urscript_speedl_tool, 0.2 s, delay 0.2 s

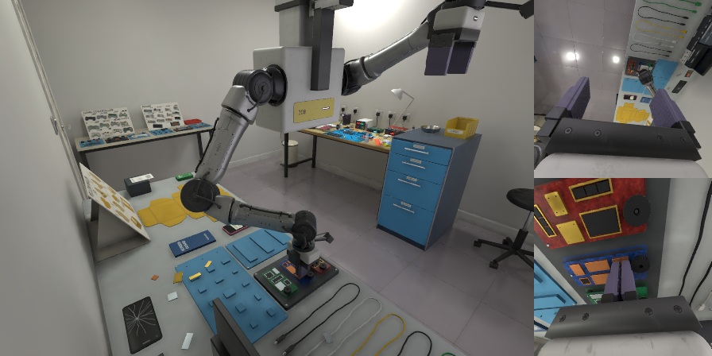R 100 612 636, -1 100 0, 61 1 -79, 2. L 379 14 583, 0 100 0, -80 0 -59, 94. Base. Camera 1449, -1 40 91, 100 2 0

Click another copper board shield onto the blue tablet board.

speedl(in_tool([0.000, 0.000, 0.000, 0.00, 0.00, 0.00]), a=5) # right
rq_move(239) # right
speedl(in_tool([0.000, 0.000, 0.000, 0.00, 0.00, 0.00]), a=5) # left
rq_move(0) # left
set_base([0.000, 0.000, 0.00])
